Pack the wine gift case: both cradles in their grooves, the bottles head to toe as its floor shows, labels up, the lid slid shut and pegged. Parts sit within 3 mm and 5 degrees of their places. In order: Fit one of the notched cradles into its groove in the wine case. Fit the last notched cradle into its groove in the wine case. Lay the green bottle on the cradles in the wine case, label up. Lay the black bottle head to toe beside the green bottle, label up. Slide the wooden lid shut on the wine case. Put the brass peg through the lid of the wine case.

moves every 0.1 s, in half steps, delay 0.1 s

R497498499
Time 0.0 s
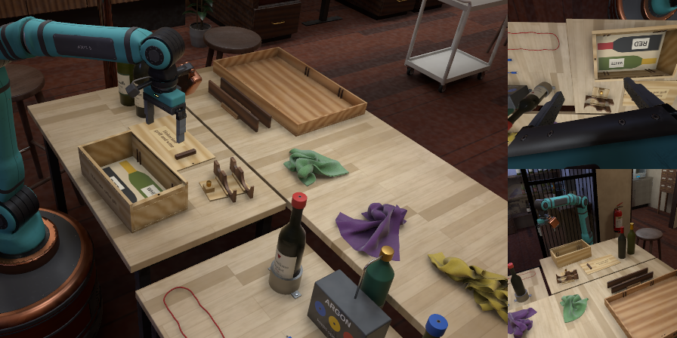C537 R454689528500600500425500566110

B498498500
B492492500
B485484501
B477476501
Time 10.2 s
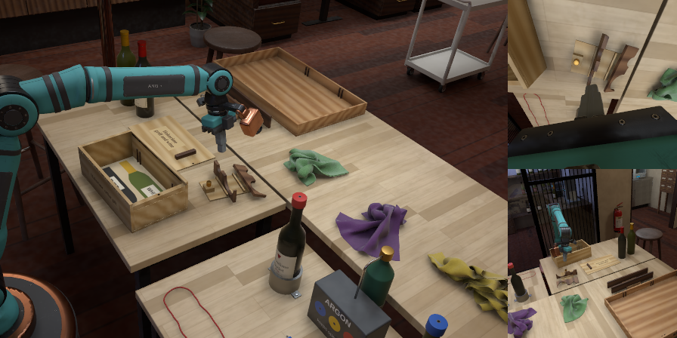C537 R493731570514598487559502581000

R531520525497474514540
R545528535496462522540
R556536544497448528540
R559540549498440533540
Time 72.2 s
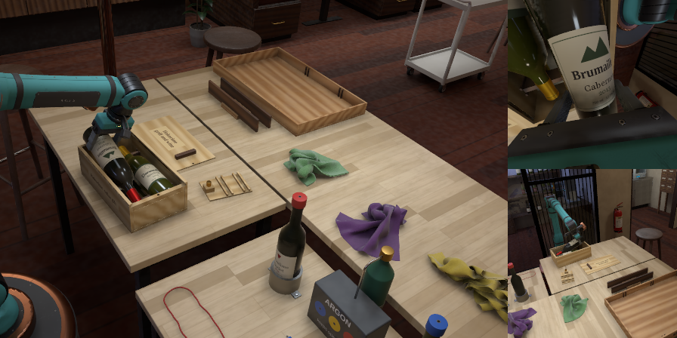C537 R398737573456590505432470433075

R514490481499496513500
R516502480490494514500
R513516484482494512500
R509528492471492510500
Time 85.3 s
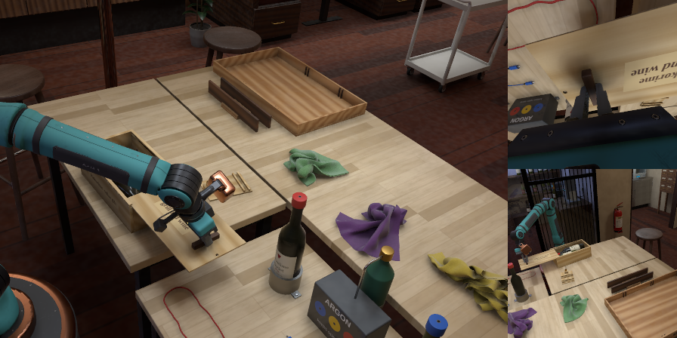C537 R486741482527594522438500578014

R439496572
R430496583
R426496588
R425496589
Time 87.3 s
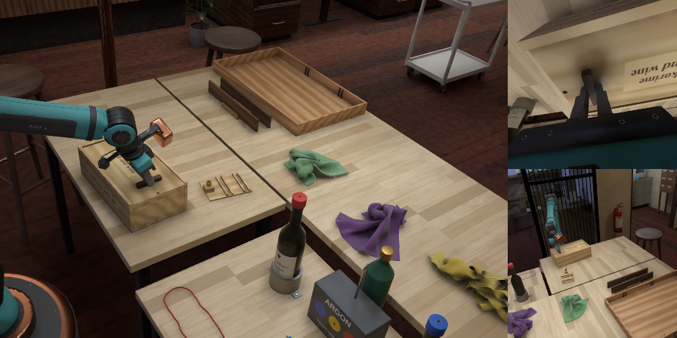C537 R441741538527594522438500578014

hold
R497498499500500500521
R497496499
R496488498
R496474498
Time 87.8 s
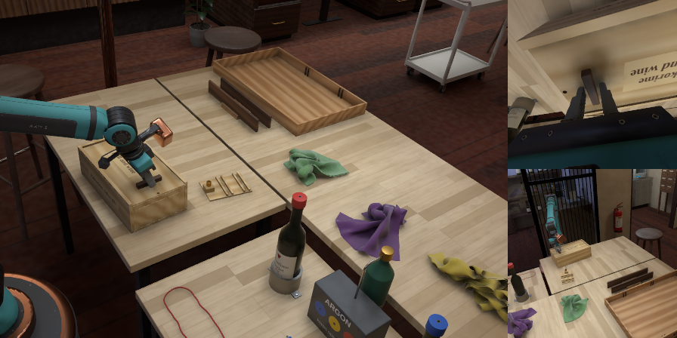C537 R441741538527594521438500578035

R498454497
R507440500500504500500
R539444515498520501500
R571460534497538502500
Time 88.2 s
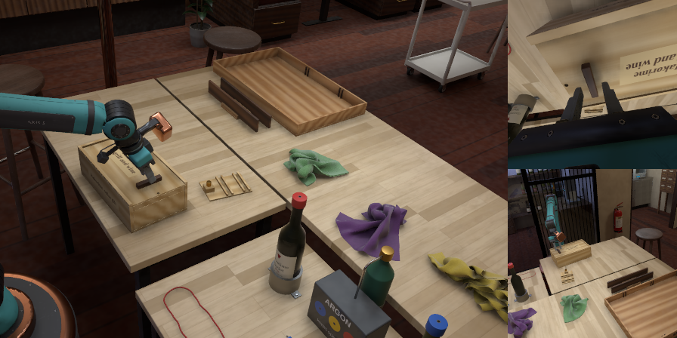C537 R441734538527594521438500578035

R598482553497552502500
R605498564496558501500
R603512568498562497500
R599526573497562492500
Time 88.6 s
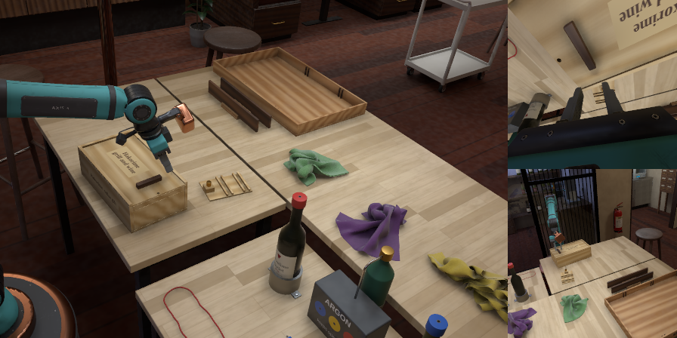C537 R456730546530595512461501592035

R592540573499562488500
R585554573501560487500
R571564563503554486500
R556568552504546485500
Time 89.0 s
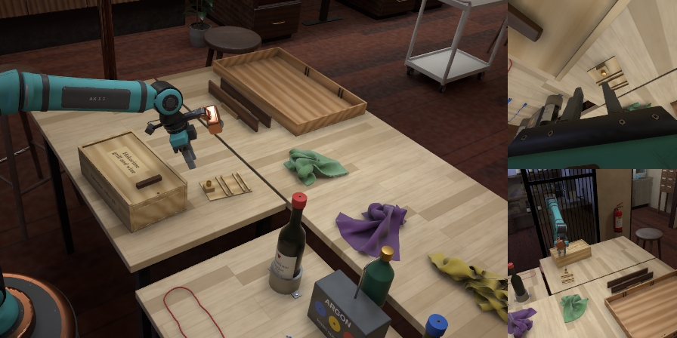C537 R473736558536593498498503600035

R537560531504530488500
R522546514503516493500
R509524503
R503512501
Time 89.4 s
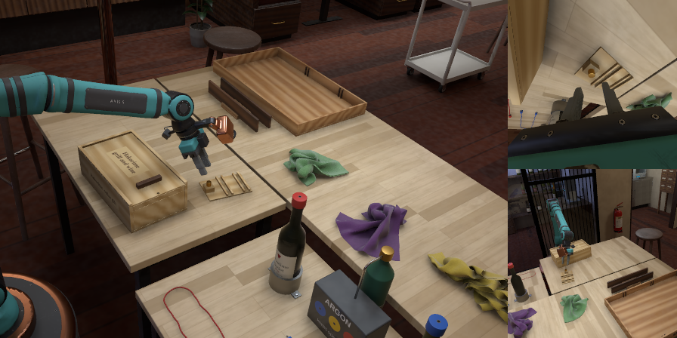C537 R482748565541591492520500598035

hold
hold
hold
R500504500
R503512498
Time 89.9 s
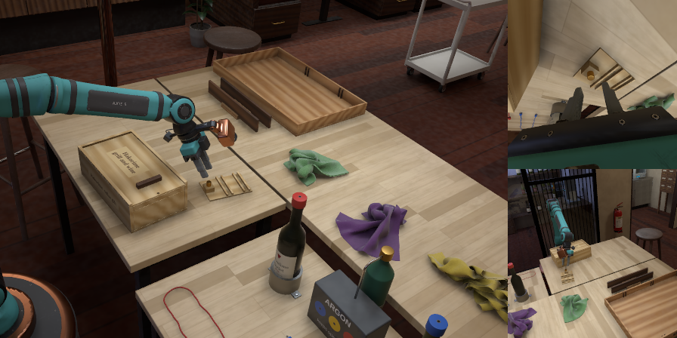C537 R482749565541591492520500598035

R508524497
R509532496
R509538496
R509538496
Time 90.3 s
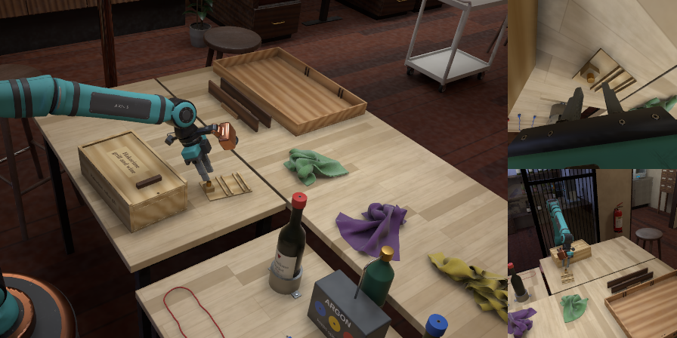C537 R484754565541591492520500598035

R509532496
R508524497
hold
R500504500
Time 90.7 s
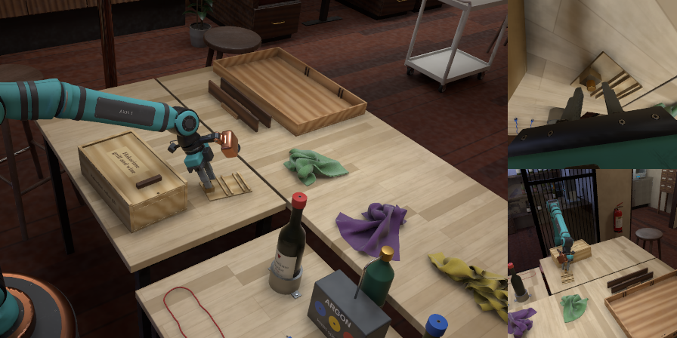C537 R486760564541591492520500598035

hold
hold
R497498499500500500464
hold
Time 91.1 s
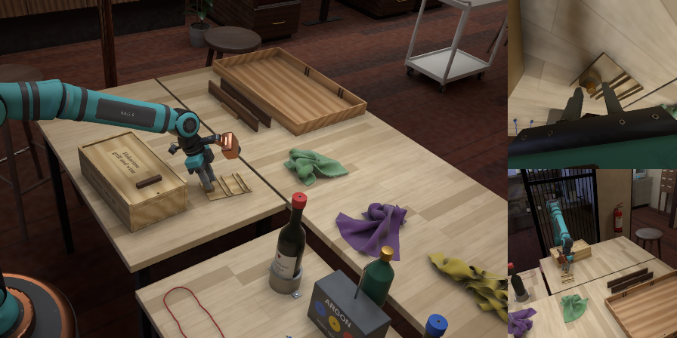C537 R486760564541591492520500598034

R497496499
hold
R497490499
R497480499
R496460498500498500500
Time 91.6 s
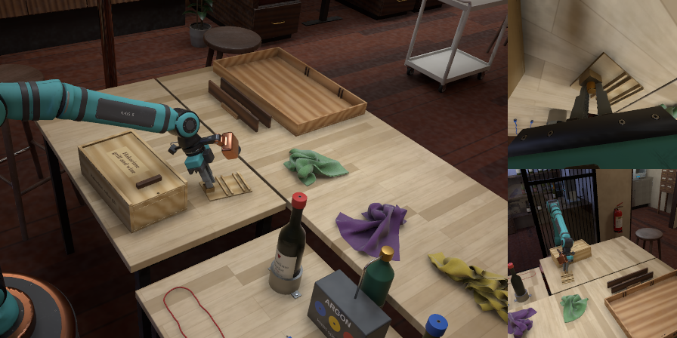C537 R486760564541591492520500598014

R494438494500496500500
R483418482499488503500
R467404464501480504500
R450400447499472506500
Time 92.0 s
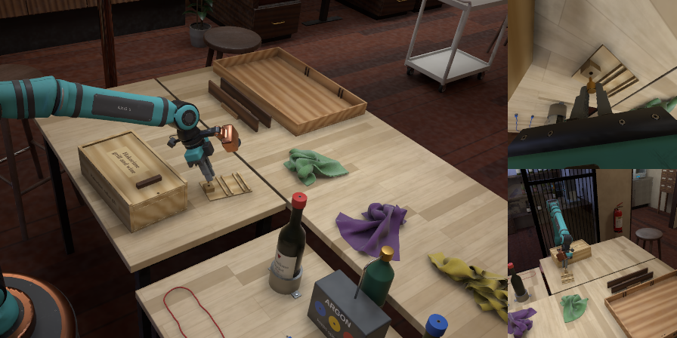C537 R485751563541591493517500598014

R440402435501466504500
R432414427499464503500
R425426420501462502500
R419440415502462499500
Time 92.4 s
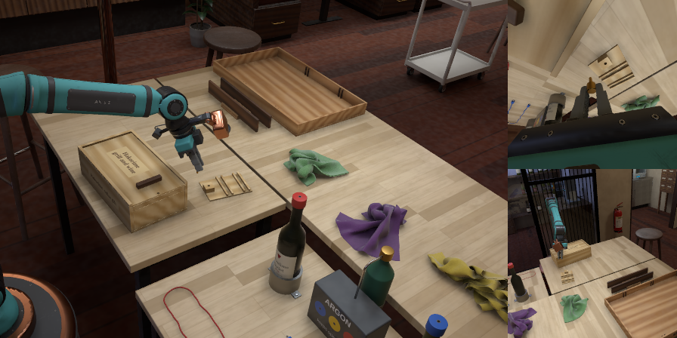C537 R476735553539592500498500600014

R412456412502462496500
R411480413501466494500
R413504416501474494500
R427522431501484497500
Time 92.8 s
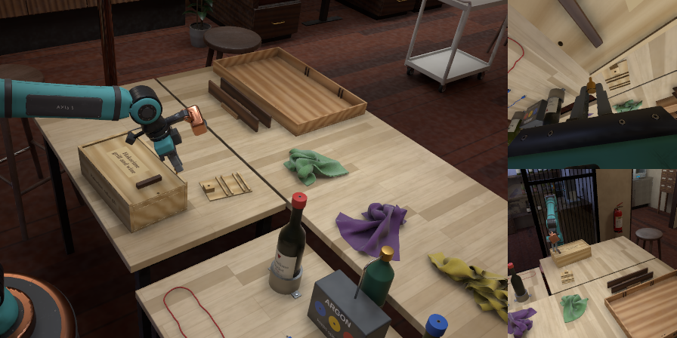C537 R459727536540591511474500596014

R450534454
R474534476
R489526491
R496512498
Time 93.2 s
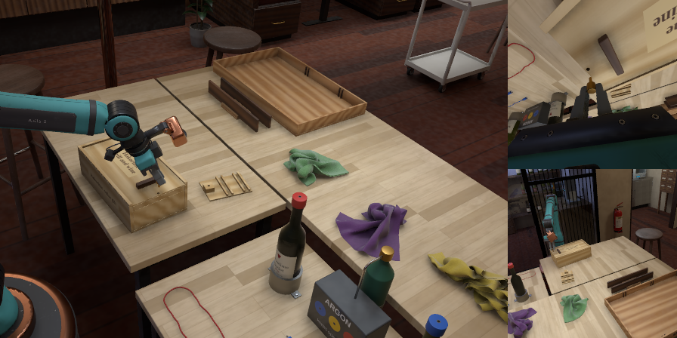C537 R451732529540591513469500595014

R497504499
hold
hold
hold
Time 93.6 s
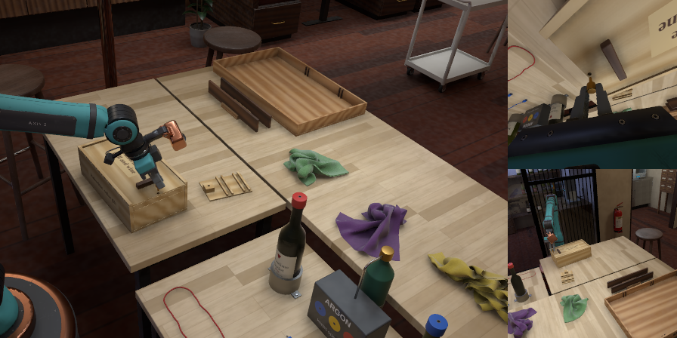C537 R451734529540591513469500595014

hold
R499500498
R499502498
R499504498
R496506498499500498500
R496508498
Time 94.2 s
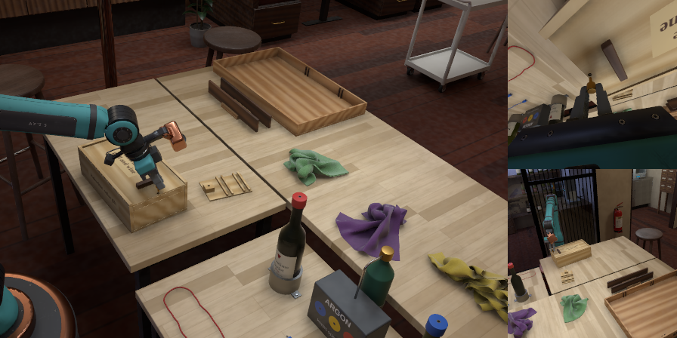C537 R451735529540591513469500595014

R496510498
R499510498
R500510500
R500510500
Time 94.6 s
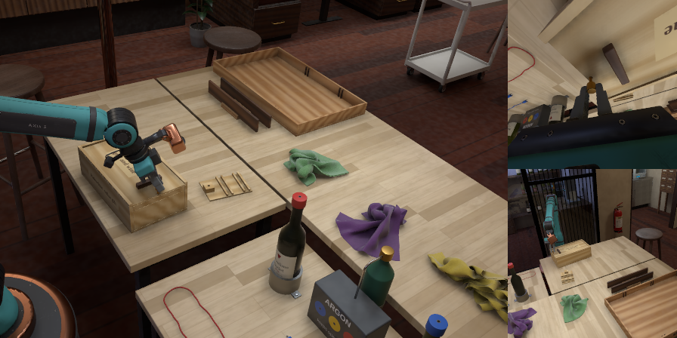C537 R451737528540591513469500595014

R497510499
R497510499
R497510499
R497508499
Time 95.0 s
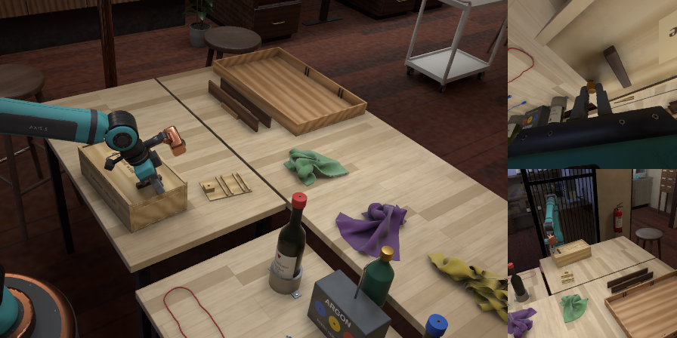C537 R451739528540591513469500595014

R497506499
hold
R499500498
hold
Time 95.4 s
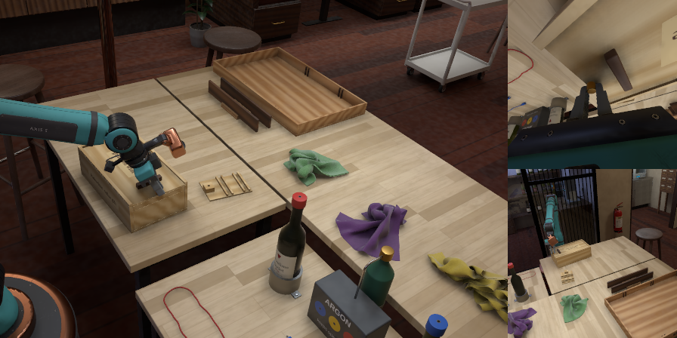C537 R451740528540591513469500595014

hold
R499500498500500500525
R497496499
R494488499
R492474498
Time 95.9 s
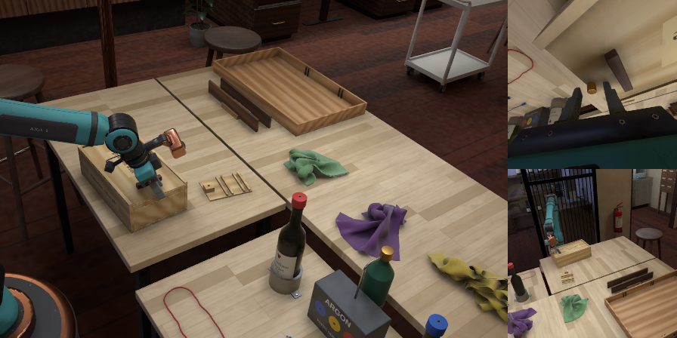C537 R451741528540591513469500595039

R485456496
R481436493
R478418493
R481408493
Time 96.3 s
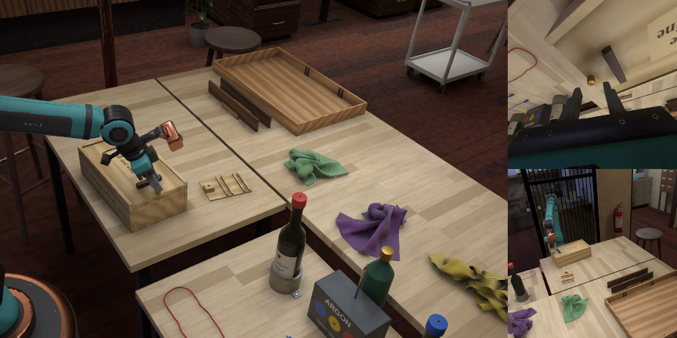C537 R448733528540591513469500595039

R485408496
R491412497
R493430497
R496452498
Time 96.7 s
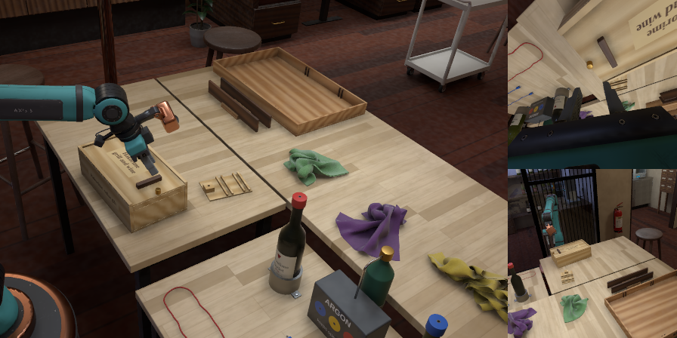C537 R446716527540591513469500595039

R499474498
hold
hold
hold
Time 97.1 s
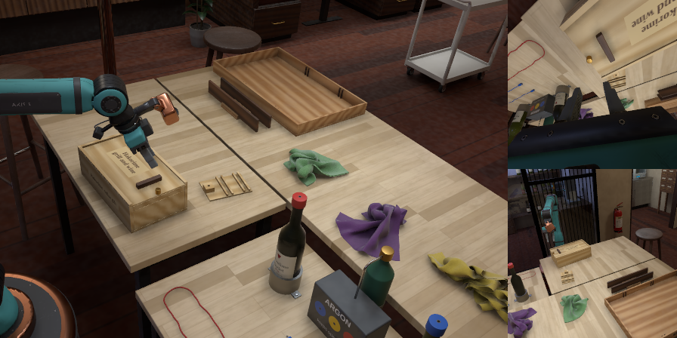C537 R446713527540591513469500595039

hold
hold
hold
hold
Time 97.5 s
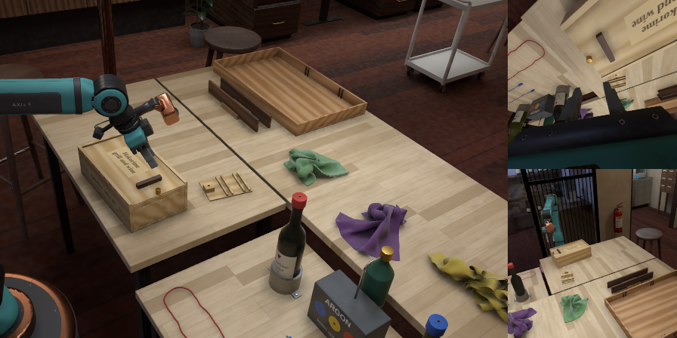C537 R446713527540591513469500595039

hold
hold
hold
hold
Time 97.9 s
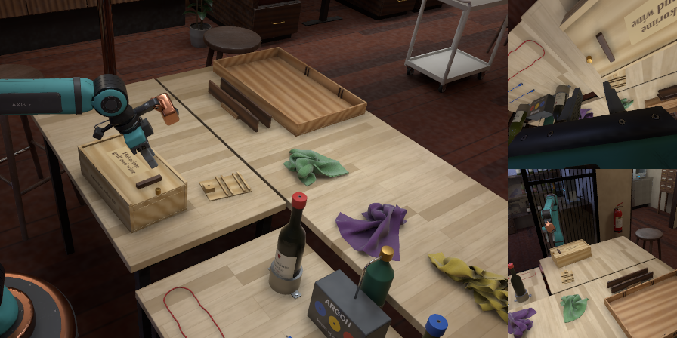C537 R446713527540591513469500595039

done
